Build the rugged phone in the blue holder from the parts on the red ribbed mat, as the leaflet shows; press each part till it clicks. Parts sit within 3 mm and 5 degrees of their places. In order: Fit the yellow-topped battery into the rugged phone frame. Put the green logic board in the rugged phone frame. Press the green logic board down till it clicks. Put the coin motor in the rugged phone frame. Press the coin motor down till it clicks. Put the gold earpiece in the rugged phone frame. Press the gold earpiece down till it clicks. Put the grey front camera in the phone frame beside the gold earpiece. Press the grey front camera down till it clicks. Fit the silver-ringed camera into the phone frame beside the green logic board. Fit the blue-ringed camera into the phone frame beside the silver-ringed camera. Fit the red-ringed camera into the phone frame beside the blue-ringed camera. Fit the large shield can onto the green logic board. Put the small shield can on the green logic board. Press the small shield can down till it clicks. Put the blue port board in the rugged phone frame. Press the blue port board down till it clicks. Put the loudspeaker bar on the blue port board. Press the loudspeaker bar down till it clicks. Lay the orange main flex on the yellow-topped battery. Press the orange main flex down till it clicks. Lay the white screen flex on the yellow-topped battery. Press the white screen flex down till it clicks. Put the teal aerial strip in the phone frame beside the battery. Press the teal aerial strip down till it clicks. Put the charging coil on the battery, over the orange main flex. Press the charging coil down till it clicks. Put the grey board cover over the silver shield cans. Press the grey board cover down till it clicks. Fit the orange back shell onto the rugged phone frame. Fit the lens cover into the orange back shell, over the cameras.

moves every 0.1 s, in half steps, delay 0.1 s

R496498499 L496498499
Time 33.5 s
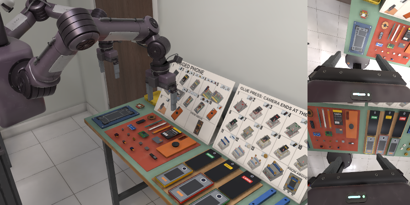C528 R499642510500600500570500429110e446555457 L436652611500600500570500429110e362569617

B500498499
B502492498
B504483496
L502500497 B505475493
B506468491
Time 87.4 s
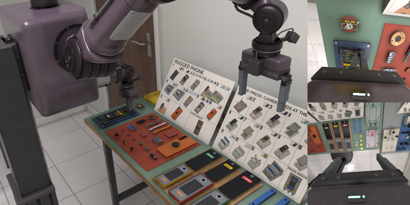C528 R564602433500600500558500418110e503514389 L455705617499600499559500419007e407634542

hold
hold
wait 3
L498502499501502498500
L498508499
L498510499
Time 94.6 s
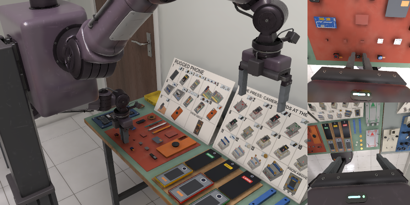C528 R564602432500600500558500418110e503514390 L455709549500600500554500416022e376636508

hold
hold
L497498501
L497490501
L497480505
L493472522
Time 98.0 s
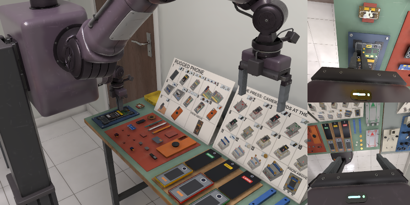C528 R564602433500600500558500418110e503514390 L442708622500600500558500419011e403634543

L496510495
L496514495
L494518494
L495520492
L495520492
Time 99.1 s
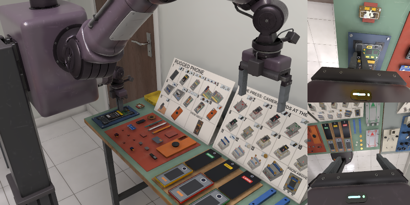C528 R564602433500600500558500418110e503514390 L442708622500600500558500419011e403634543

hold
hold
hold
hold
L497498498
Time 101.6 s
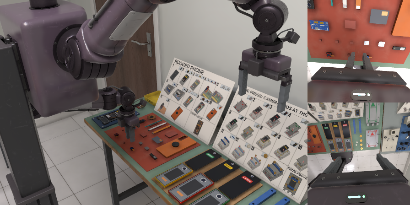C528 R564602432500600500558500418110e503514390 L462703544500600500558500418024e378636512

L505500467
L500500486
hold
hold
hold
L498498499
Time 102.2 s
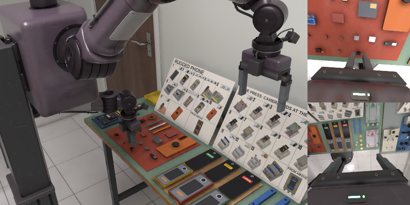C528 R564602433500600500558500418110e503514390 L464704535501600500558500418024e377636513

hold
hold
hold
L498510503500502500500
L498520503
L499520502
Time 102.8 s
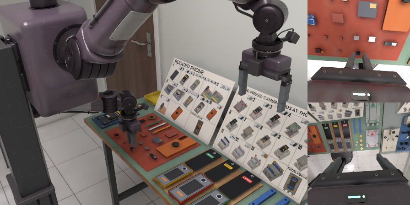C528 R564602432500600500558500418110e503514390 L464704535500600500557500418024e377636513

L497516501
L497510501500500500500
L497506501
L498502499
hold
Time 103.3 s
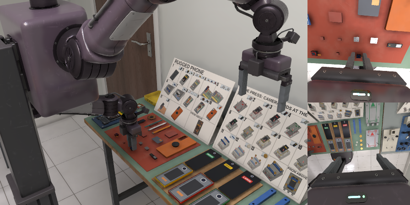C528 R564602432500600500558500418110e503514390 L464708535500600500557500418024e378637513

hold
L497500501500500500483
hold
hold
hold
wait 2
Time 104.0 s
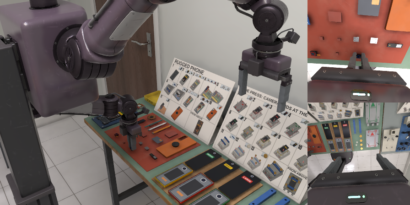C528 R564602432500600500558500418110e503514390 L464709535500600500557500418013e378637513

L497498501
L497490501
L498480503
L494474517
L490472537
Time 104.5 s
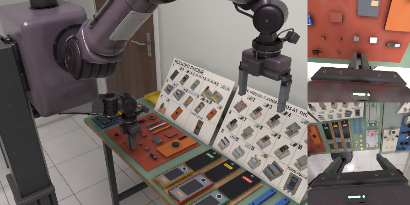C528 R564602432500600500558500418110e503514390 L464706535500600500557500418013e377637513

L485480564
L481490588
L479498598
L478500600
L476498599
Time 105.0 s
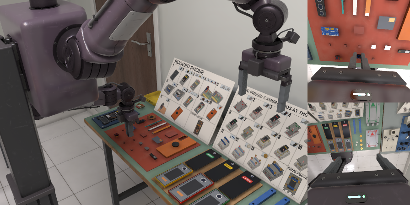C528 R564602432500600500558500418110e503514390 L460702554500600500557500418013e381637510

L476498599
L476498599502498501500
L476498599
L478498600
L478500600
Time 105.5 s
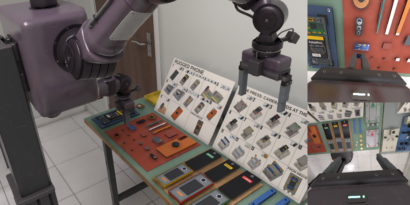C528 R564602432500600500558500418110e503514390 L454702581500600500557500418013e392639516

L476498599
L477498597
L478502596
L479506591
L479508580501498498500
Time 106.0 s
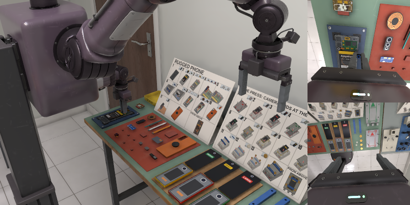C528 R564602433500600500558500418110e503514390 L448703609499600500557500418013e401637532

L482508567
L488506545
L493502522
L496500507
hold
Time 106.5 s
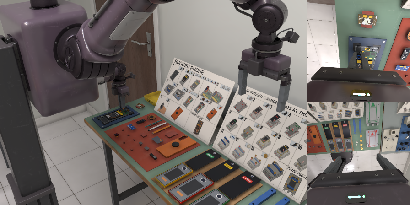C528 R564602433500600500558500418110e503514390 L444705624500600500558500419013e404633545

hold
hold
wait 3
L501498498
hold
hold
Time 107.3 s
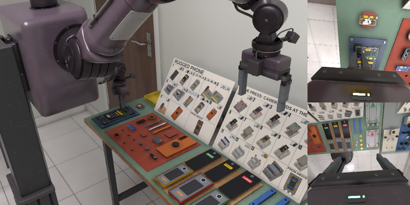C528 R564602433500600500558500418110e503514390 L445705624500600500558500419013e404633545

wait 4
L497504498
L494508498
L492510497
L494510498
L497512498
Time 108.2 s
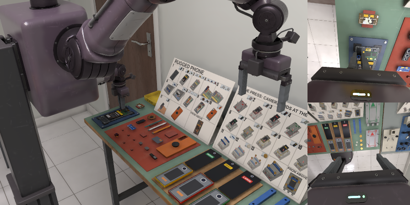C528 R564602433500600500558500418110e503514390 L444706624500600500558500419013e404633545

L498510499
L496510495
L496514495
L495518492
L495522492
